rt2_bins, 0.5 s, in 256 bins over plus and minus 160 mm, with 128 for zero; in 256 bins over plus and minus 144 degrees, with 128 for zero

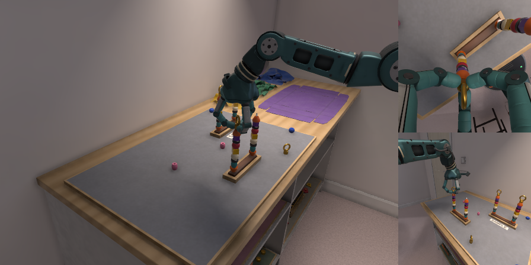R 591 95 169, -1 -6 -100, -93 -36 3, 11, tips 0 -15 135, 10 6 135, -13 7 135. Base. Camera 259 738 510, 52 -73 -44, -81 -59 2

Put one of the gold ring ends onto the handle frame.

0 128 128 128 128 128 128 226 128 122 130 134 134 132 120 135 132 128 128 128
